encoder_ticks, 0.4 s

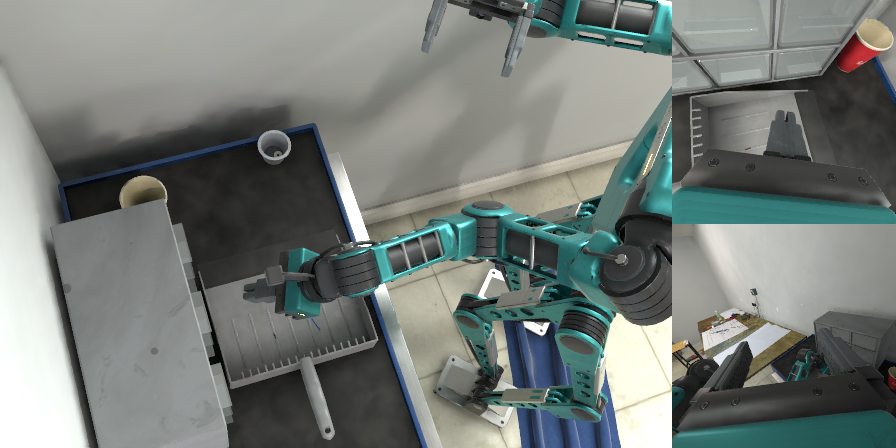R joints 70 -6 -21 93 -91 77 -13, 395 125 475, -15 98 -9, 99 15 -6, 94. L joints 39 -17 46 107 159 82 -29, 529 424 76, 63 27 -73, 40 -92 1, 2. Torso joints 202. Camera 359 765 1373, 8 -36 -93, -89 -45 10
2844,1975,1810,3106,1017,2924,1895,94,2490,1859,2568,3267,3860,2985,1715,2,202

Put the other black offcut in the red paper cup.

2845,1975,1810,3105,1017,2925,1895,94,2543,1862,2428,3191,3762,2951,1885,0,201
